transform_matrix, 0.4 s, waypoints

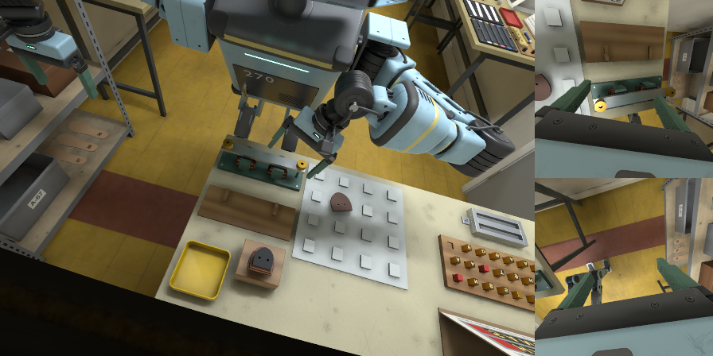R 401 -439 189, 0 0 -100, 0 -100 0, 110. L 389 103 145, 15 -32 -93, -26 -92 28, 110. Base. Camera 794 61 650, -55 0 -84, -23 96 15
right matrix: 1.000 -0.001 0.000 0.401 -0.001 -1.000 -0.001 -0.439 0.000 0.001 -1.000 0.189; gripper: 0.110
left matrix: 0.952 -0.265 0.153 0.389 -0.205 -0.924 -0.324 0.103 0.227 0.277 -0.934 0.145; gripper: 0.110
base: 0.000 0.000 0.000

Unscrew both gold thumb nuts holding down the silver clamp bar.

left matrix: 1.000 -0.001 -0.004 0.342 -0.001 -1.000 0.016 0.142 -0.004 -0.016 -1.000 0.140
